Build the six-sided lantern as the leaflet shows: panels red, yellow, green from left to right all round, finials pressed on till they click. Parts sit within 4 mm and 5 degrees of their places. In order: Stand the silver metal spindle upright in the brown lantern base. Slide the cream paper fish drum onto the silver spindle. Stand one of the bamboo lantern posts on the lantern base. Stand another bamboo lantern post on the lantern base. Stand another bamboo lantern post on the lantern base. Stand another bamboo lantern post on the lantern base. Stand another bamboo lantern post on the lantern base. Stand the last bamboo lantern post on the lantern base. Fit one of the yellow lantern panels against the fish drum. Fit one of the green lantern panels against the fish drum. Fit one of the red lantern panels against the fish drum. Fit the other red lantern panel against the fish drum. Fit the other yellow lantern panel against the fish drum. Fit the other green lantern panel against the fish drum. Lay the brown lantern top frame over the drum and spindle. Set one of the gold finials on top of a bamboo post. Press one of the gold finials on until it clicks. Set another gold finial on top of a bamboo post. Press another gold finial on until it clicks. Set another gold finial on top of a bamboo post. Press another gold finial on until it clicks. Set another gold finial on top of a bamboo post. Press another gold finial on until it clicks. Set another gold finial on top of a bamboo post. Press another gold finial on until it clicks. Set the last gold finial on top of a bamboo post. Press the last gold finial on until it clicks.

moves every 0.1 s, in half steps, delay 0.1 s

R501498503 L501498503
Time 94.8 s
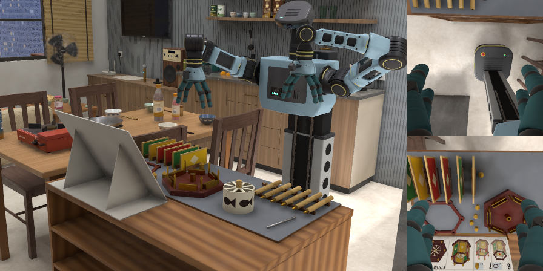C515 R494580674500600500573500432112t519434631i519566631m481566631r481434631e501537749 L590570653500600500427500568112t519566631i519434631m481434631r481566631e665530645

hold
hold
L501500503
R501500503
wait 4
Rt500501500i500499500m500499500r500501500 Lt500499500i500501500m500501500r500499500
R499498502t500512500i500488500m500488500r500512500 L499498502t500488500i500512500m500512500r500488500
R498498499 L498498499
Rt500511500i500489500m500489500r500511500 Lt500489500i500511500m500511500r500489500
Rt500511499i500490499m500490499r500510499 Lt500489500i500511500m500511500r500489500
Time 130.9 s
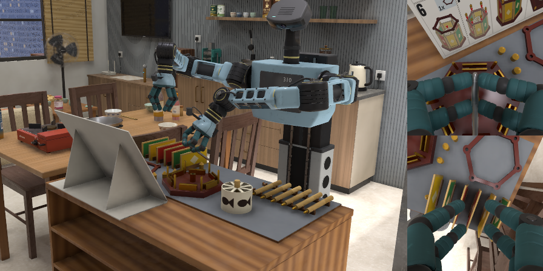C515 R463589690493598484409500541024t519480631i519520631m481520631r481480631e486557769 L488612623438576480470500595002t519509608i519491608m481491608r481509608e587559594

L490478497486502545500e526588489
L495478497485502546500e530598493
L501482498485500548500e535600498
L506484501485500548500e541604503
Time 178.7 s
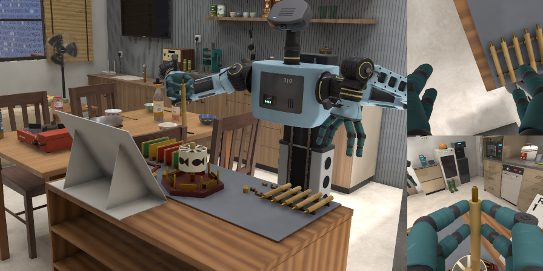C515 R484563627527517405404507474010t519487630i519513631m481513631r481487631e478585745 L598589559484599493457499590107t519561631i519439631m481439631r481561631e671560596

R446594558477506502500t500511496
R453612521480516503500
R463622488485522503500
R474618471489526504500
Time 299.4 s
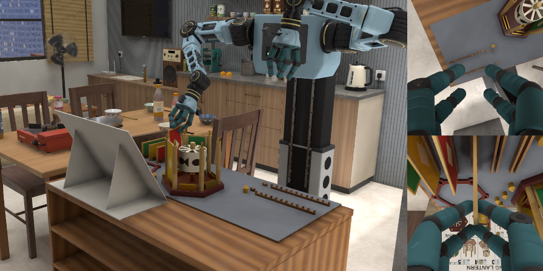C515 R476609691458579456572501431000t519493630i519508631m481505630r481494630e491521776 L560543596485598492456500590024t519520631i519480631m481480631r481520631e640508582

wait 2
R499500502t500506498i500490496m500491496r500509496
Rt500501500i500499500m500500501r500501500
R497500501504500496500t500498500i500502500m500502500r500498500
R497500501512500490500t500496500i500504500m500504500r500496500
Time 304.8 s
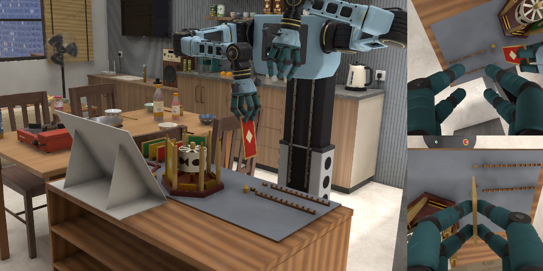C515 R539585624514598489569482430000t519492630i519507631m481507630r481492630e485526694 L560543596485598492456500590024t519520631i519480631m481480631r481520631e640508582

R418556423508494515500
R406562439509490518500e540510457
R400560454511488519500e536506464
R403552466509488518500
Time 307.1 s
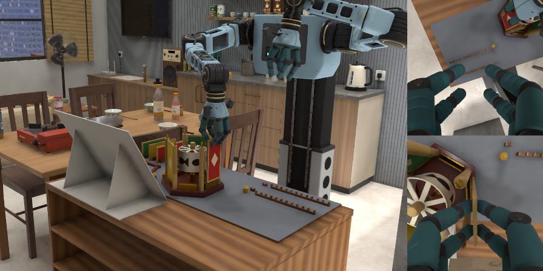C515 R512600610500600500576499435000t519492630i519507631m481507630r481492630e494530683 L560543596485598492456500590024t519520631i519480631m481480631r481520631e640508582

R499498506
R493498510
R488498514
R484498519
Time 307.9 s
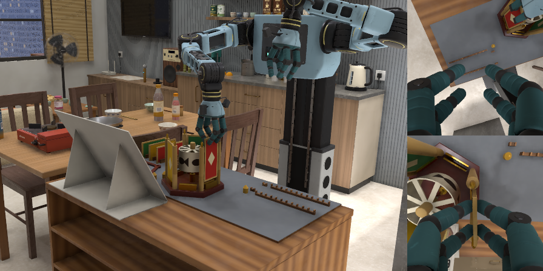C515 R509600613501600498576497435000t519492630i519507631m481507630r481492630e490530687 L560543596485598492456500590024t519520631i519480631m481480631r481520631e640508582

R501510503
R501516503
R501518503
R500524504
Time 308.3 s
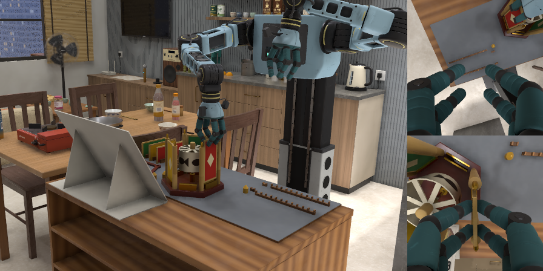C515 R509602613501600498576498435000t519492630i519507631m481507630r481492630e490531687 L560543596485598492456500590024t519520631i519480631m481480631r481520631e640508582

R500526504
R500520504
hold
hold
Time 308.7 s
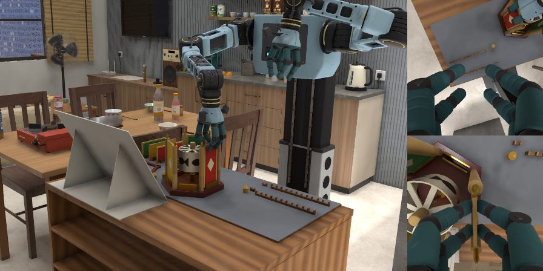C515 R509606613501600498576498435000t519492630i519507631m481507630r481492630e491533687 L560543596485598492456500590024t519520631i519480631m481480631r481520631e640508582

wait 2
R501500503t500511495i500481489m500482490r500518490
R499502502t500501500i500500499m500501500r500500501
Rt500498500i500502500m500502500r500498500
Rt500496500i500504500m500504500r500496500
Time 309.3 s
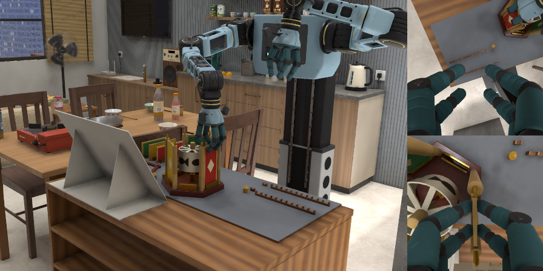C515 R509607613501600498576498435000t519492630i519508631m481508630r481492630e491533687 L560543596485598492456500590024t519520631i519480631m481480631r481520631e640508582

Rt500491500i500510500m500509500r500491500
R500496504t500490500i500511500m500510500r500490500
R500480504t500494500i500507500m500507500r500493500
R500460504r500497500
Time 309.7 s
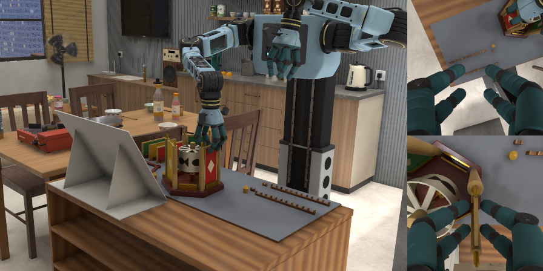C515 R509607613501600498576498435016t519483630i519516631m481516631r481484631e491533687 L560543596485598492456500590024t519520631i519480631m481480631r481520631e640508582

R496438507t500500501e487466503
R489430517501500498500
R471442539505500494500
R450464564511502492500
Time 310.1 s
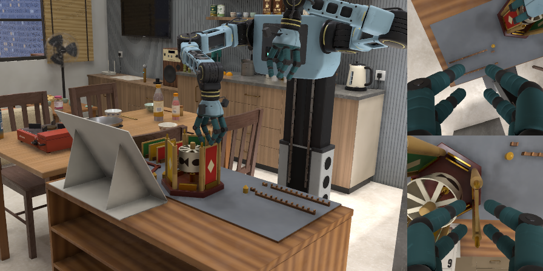C515 R508598613501600498576497435021t519481631i519519631m481519631r481481631e489529688 L560543596485598492456500590024t519520631i519480631m481480631r481520631e640508582

R431484588514502489500
R416492603515502488500
R413494610517500484500e457494584
R411496614519500485500e465494579
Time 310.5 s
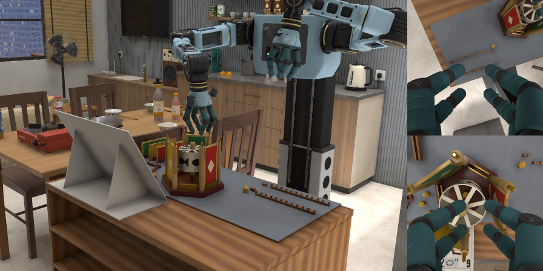C515 R498594626507600504575497434021t519481631i519519631m481519631r481481631e482527699 L560543596484598492456500590024t519520631i519480631m481480631r481520631e640508582

R412494612519500485500e471490575
R412494612518502487500
R410494611518502487500
R410498611518502487500
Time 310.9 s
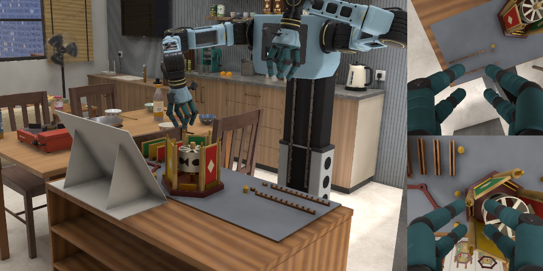C515 R483593645516598513575497434021t519481631i519519631m481519631r481481631e476525713 L560543596484598492456500590024t519520631i519480631m481480631r481520631e641508582

R412508612518500487500
R414522611518500487500
R422542606517502488500
R429564601516502490500e501516521
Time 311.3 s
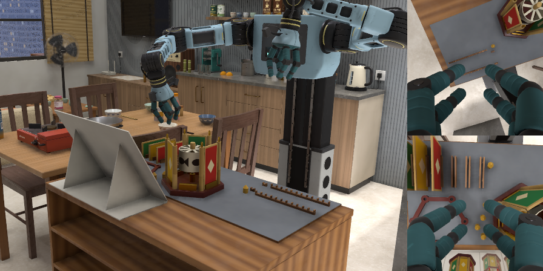C515 R469593663523595522574497433021t519481631i519519631m481519631r481481631e474526724 L560543596485598492456500590024t519520631i519480631m481480631r481520631e640508582

R441586589515502492500
R453604575512502495500
R467614560508504497500
R478616547
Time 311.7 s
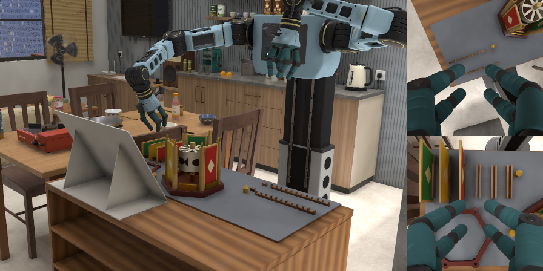C515 R458606678530591529573498432021t519481631i519519631m481519631r481481631e474530727 L560543596485598492456500590024t519520631i519480631m481480631r481520631e640508582

R486600536504502502500
R494576526
R497544514
R501520507501500503500
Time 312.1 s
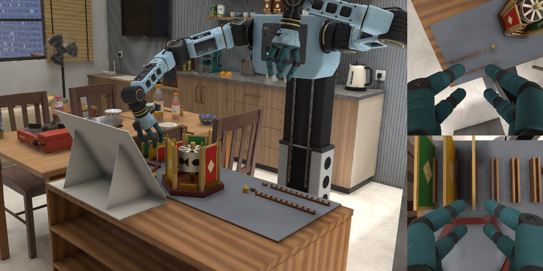C515 R455624685531590531572499431021t519481631i519519631m481519631r481481631e477538723 L560543596485598492456500590024t519520631i519480631m481480631r481520631e640508582

hold
hold
hold
hold
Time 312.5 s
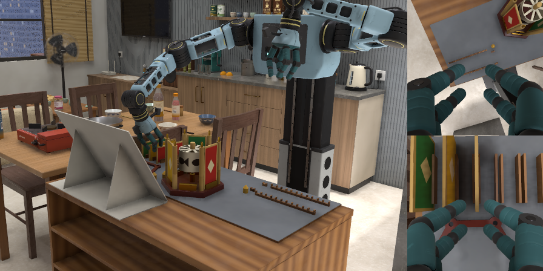C515 R454626686530590532572500431021t519481631i519519631m481519631r481481631e477539723 L560543596485598492456500590024t519520631i519480631m481480631r481520631e640508582

hold
hold
R504498500
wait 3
R504510500
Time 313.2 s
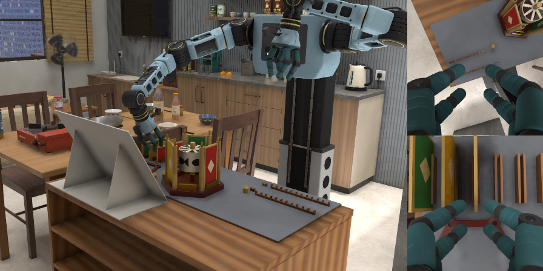C515 R455626686530590532572500431021t519481631i519519631m481519631r481481631e477539723 L560543596485599492456500590024t519520631i519480631m481480631r481520631e640508582

R505522498
R504530500
R503530499
R502522501
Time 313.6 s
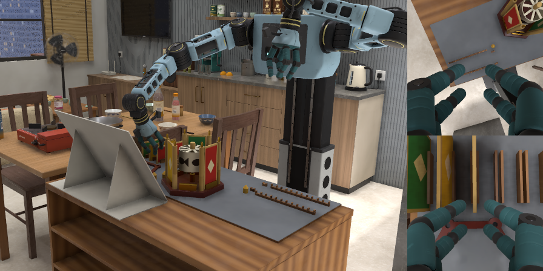C515 R455630685531590532572500430021t519481631i519519631m481519631r481481631e478541721 L560543596485599492456500590024t519520631i519480631m481480631r481520631e640508582

hold
R504502502
hold
hold
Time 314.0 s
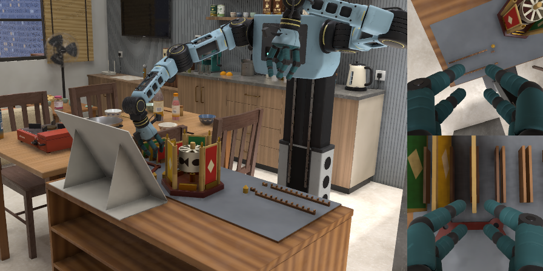C515 R455632685530590532572500431021t519481631i519519631m481519631r481481631e479543719 L560543596485599492456500590024t519520631i519480631m481480631r481520631e640508582

hold
R502500501t500506500i500495500m500496500r500504500
R502502501
Rt500506499i500495500
Rt500506499i500495500m500496500r500504500
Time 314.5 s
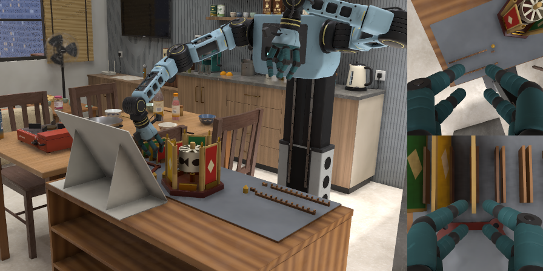C515 R455633685530590532572500431014t519485631i519516631m481517631r481484631e479543719 L560543596485599492456500590024t519520631i519480631m481480631r481520631e640508582

Rt500505500i500495500m500496500r500504500
R501498503t500504500i500495500r500504500
R501490503494498504500t500504500i500495500m500496500r500504500
R501478503488500510500t500500501i500499500m500496500r500504500
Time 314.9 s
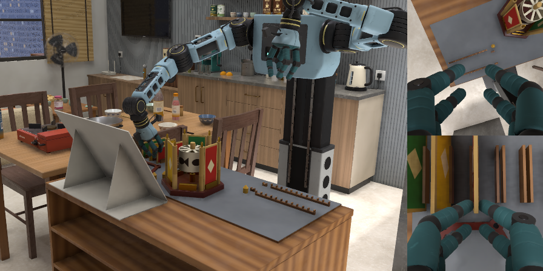C515 R455633685530590532572500431003t519491631i519511631m481513631r481488631e479543719 L560543596485599492456500590024t519520631i519480631m481480631r481520631e640508582

R503462504479500519500t500499500r500504501e475454575
R504448506474500525500i500500499m500496500r500504500
R508440506468500528500t500500499m500496500r500504500
R508438506465500529500r500504500
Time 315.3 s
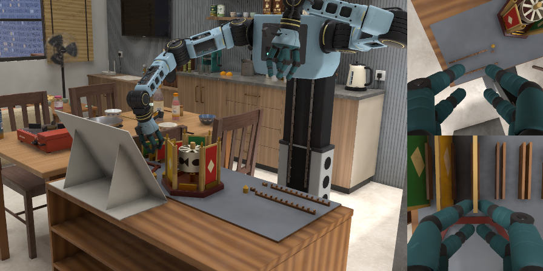C515 R455628685521595523572501431004t519490631i519511631m481509631r481492631e476537730 L560543596485599492456500590024t519520631i519480631m481480631r481520631e640508582

R509440505464500531500t500503499i500496499m500498499r500503499
R507442504464500531500t500508497i500489496m500491496r500510495
R507446504464500531500t500512495i500482492m500484492r500517491
R504450504464500531500t500512494i500481490m500482490r500518489
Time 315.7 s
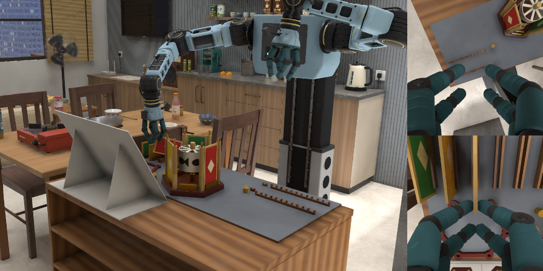C515 R455618686503600503572500431001t519492631i519509631m481507631r481494631e477529749 L560543596485599492456500590024t519520631i519480631m481480631r481520631e640508582

R506454505466500532500t500512494r500518490
R506460505466500532500
R507466504466500532500
R505472503464500531500
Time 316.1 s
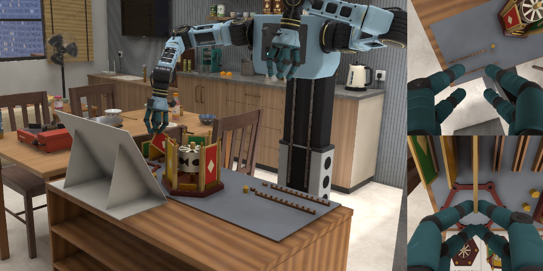C515 R455610686483597483572501431000t519493630i519509630m481506630r481495630e481524762 L560543596485599492456500590024t519520631i519480631m481480631r481520631e640508582

R505478503464500531500
R504482502467500530500
R505488503471500526500
R509494505479500519500
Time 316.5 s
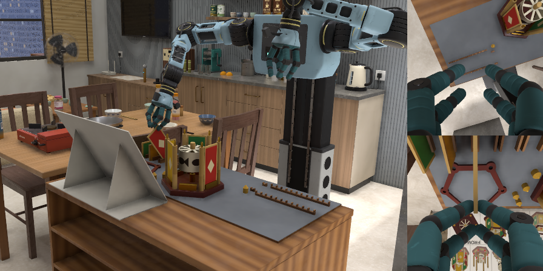C515 R455606686466587465572500431000t519493630i519509630m481506630r481495630e487522771 L560543596485599492456500590024t519520631i519480631m481480631r481520631e640508582

R517500515487500512500
R528506525
R536510536
R539512542
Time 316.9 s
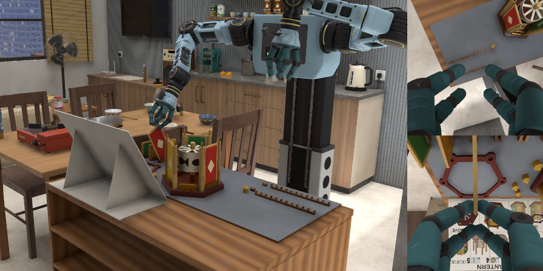C515 R457605687458580457572500431000t518493630i519508630m481506630r481495630e490520775 L560543596485599492456500590024t519520631i519480631m481480631r481520631e640508582

R540516545
R538516544
R538518540
R532518534
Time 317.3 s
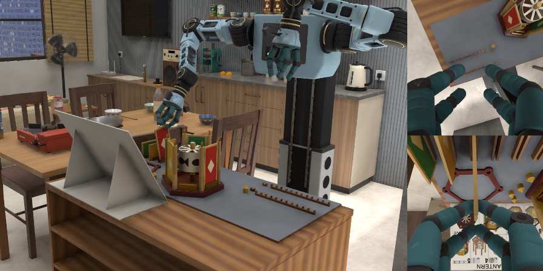C515 R464607694458580456572500431000t518493630i519509630m481506630r481495630e494518779 L560543596485598492456500590024t519520631i519480631m481480631r481520631e640508582

R521514524
hold
hold
R501504503
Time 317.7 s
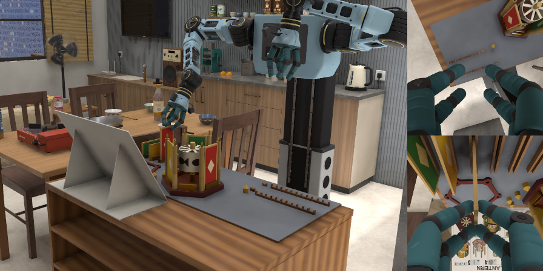C515 R468609698458580456572500431000t518493630i519509630m481506630r481495630e496516781 L560543596485599492456500590024t519520631i519480631m481480631r481520631e640508582

hold
R501504503500500500500
hold
hold
hold
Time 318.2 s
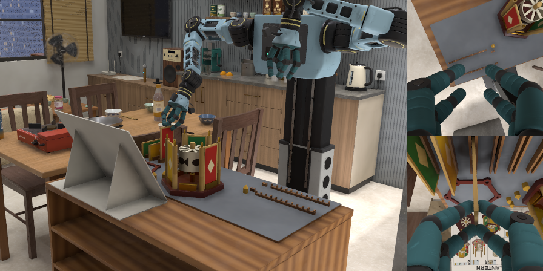C515 R468609698458580456572500431000t518493630i519509630m481506630r481495630e496516781 L560543596485598492456500590024t519520631i519480631m481480631r481520631e640508582

R498502504t500505498i500490496m500491496r500509496
R498500504t501500500i500501500m500499500r500499500
R498500504506500496500t500498500i500502500m500502500r500498500
R497500501512500490500t500496500i500504500m500504500r500496500
R496500498520500483500t500490500i500509500m500511500r500489500
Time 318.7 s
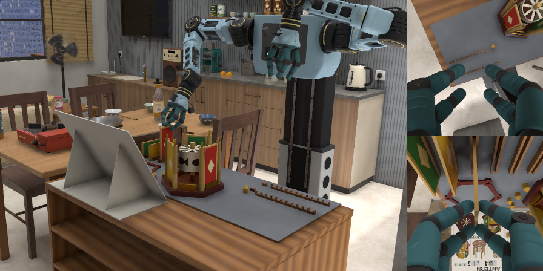C515 R468609699459581457572500431003t518491630i519511631m481508631r481493631e496516781 L560543596485599492456500590024t519520631i519480631m481480631r481520631e640508582

R497502496525500477500t500489500i500510500r500489500
R498502495531500471500t500493500i500506500m500508500
R498504495532500467500t500497501i500502500
R499502493534500468500r500498500
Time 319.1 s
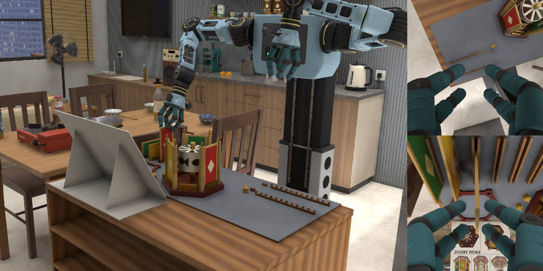C515 R467610699471591470572500431022t518481630i519519631m481517631r481483631e493517779 L560543596485598492456500590024t519520631i519480631m481480631r481520631e640508582

R499502493534500468500
R499502493534500468500r500499500
R498502495531500469500
R500502496526500475500
